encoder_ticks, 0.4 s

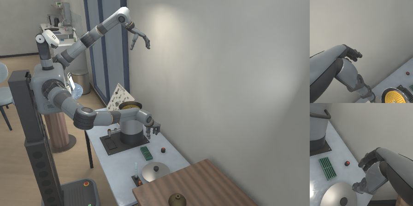R joints 42 79 -59 100 85 -35 -4, 606 -331 278, 0 1 -100, 85 53 0, 47, tips 17 15 124, 26 79 125, 6 79 125, -13 40 67. L joints 121 32 -67 40 -98 93 -146, 632 -24 779, 0 0 -100, -100 0 0, 96, tips 17 13 122, 29 -106 123, 6 -107 125, -18 -107 121. Torso joints 784. Base. Camera 174 -1391 1115, 34 82 -46, 93 -38 2
2527,2947,1380,3181,3020,1647,2006,47,17,15,124,26,79,125,6,79,125,-13,40,67,3430,2412,1289,2506,931,3107,391,96,17,13,122,29,-106,123,6,-107,125,-18,-107,121,784,0,0,2048

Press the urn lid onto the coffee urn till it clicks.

2443,2886,1353,3084,2777,1740,2281,48,17,15,124,26,79,125,6,79,125,-13,40,66,3430,2412,1289,2505,931,3107,391,96,17,13,122,29,-106,123,6,-107,125,-18,-107,121,784,0,0,2048
